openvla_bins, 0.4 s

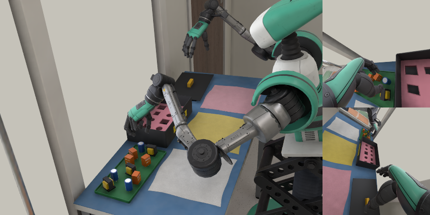R 177 -262 1716, 8 87 49, -76 37 -53, 96, tips 15 -12 123, 21 106 124, 4 106 125, -13 107 122, -28 104 102. L -80 89 1380, 8 87 49, 98 -16 13, 36, tips 15 -21 124, 24 -72 126, 7 -72 125, -10 -40 66, -21 -39 60. Base. Camera 849, -8 -87 -49

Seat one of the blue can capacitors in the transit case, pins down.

130 126 130 127 122 125 255 128 128 128 128 128 128 128 128 128 128 128 128 128 128 128 126 129 129 128 127 128 96 128 128 128 128 128 128 128 128 128 128 128 128 128 128 128 128 128 128
